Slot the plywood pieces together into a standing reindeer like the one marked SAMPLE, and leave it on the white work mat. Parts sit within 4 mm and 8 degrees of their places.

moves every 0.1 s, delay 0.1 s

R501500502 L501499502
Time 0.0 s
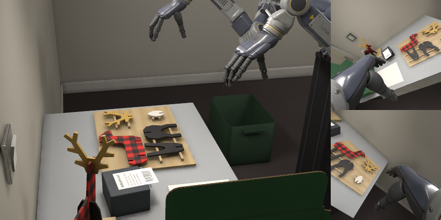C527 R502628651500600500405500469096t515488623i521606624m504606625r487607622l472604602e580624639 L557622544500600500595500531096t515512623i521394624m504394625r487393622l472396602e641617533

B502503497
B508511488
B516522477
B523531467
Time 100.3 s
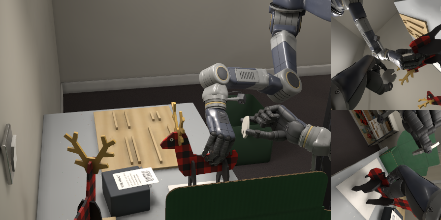C527 R535672514469593480543495410000t514538624i519555625m504552626r488549620l473550608e596646588 L553639504401493490509510401025t514481624i516428625m506455563r490457556l478458551e678615489

R501502497503500501500
R501502499
R501501501501500500500
hold
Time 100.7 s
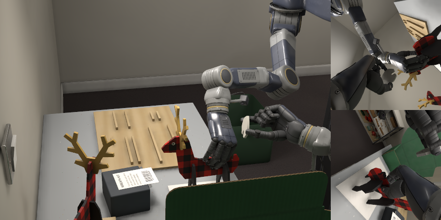C527 R535673512468594486543502410000t514538624i519555625m504552626r488549619l473550608e594644587 L553639504401493491509510401025t514481624i516428625m506455563r490457556l478458551e678615489

hold
hold
Rt501525489i501485494r500498499 L501501503499499500500t503484497
Rt500522491i501487495m500494497 L501503505499499499500
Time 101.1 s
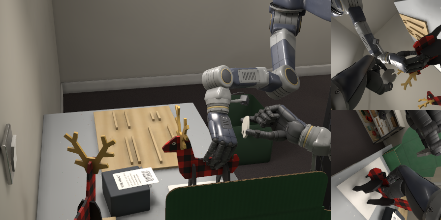C527 R535673512468594487543502410000t514538624i519555625m504552626r488549619l473550608e594644587 L553639504401493490509510401025t514481624i516428625m506455563r490457556l478458551e678615489

Rt500519493i501489496m500495498r500499499 L502506508499498498500
Rt500518493i500490496m500496498l500501500 L502510511499498498500
R500500501500500498500t500517493m500497498r500499500 L502512513499497498500e503506501
R499500501501500496500t500516494i499491497r500499500 L503513514499496498500e504507502
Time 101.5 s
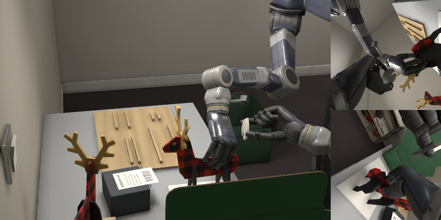C527 R535673512469594487543502410001t514538624i521555625m504552626r488550619l473550608e593643587 L554643507401495487512508401025t516481624i516428625m506455563r490457556l478458551e679617490

R499500501503500495500i499492497 L503514514498497498500
R499500500503500494500t500515495m500497499l500501501 L502513513498497498500
R499500500503500492500 L502513512499497497500
R499500501504500491500 L502512512499497497500
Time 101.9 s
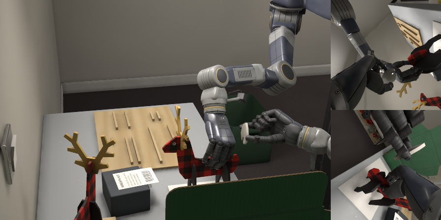C527 R535673512475596491543502410001t515538624i521555626m504552626r488550620l473551609e590639587 L555648512402497483517505402025t516481624i516428625m506455563r490457556l478458551e681620491

R499500501504500492500t500514495l500499500 L500511510499497498500
R500500501503500493500 L498510508499498499500
R500500501502500495500 L495510506499499499500
R500499501501500497500 L491510504
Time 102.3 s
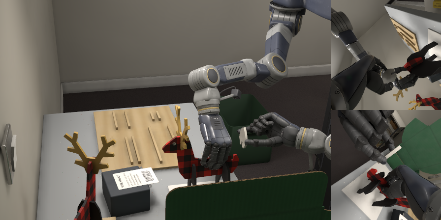C527 R535673512487599496543502410001t515538624i521555626m503552626r488550620l473551609e582633587 L555654516402500478522503402025t516481624i516428625m506455563r490457556l478458551e682625492

L489508501500499499500
R501500501500500499500 L489506499
R501500501 L492503499
L495502500
